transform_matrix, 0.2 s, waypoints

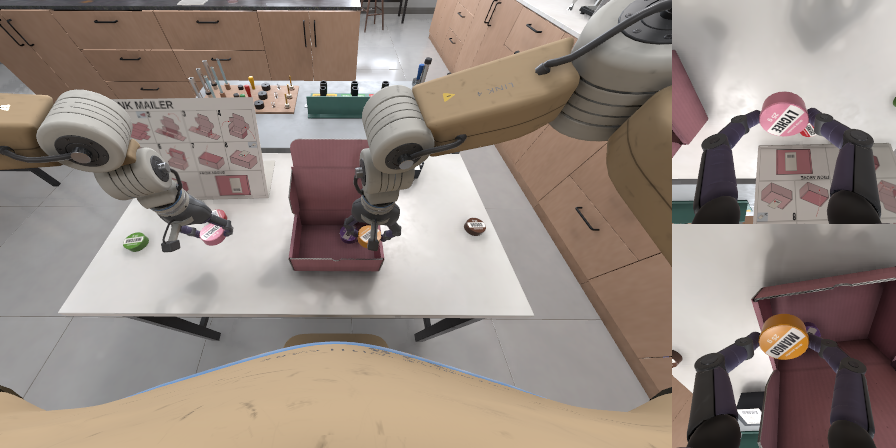R 369 -79 131, 12 -4 -99, 19 98 -1, 49, tips 0 -33 146, 0 32 146. L 377 305 125, 17 3 -99, -7 100 1, 49, tips 0 33 146, 0 -32 146. Base. Head 0 56. Camera 92 2 593, 56 0 -83, 0 -100 0
right matrix: -0.975 0.191 0.118 0.369 0.187 0.982 -0.038 -0.079 -0.124 -0.015 -0.992 0.131; gripper: 0.049; thumb: 0.000 -0.033 0.146; index: 0.000 0.032 0.146
left matrix: -0.983 -0.071 0.166 0.377 -0.068 0.997 0.025 0.305 -0.168 0.014 -0.986 0.125; gripper: 0.049; thumb: 0.000 0.033 0.146; index: 0.000 -0.032 0.146
base: 0.000 0.000 0.000
head: 0.002 0.976

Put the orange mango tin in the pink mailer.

right matrix: -0.945 0.301 0.130 0.377 0.297 0.954 -0.045 -0.038 -0.138 -0.004 -0.990 0.114; gripper: 0.034; thumb: 0.000 -0.021 0.143; index: 0.000 0.016 0.143
left matrix: -0.990 0.016 0.141 0.371 0.016 1.000 0.002 0.269 -0.141 0.004 -0.990 0.126; gripper: 0.034; thumb: 0.000 0.021 0.144; index: 0.000 -0.016 0.142
head: 0.002 0.975
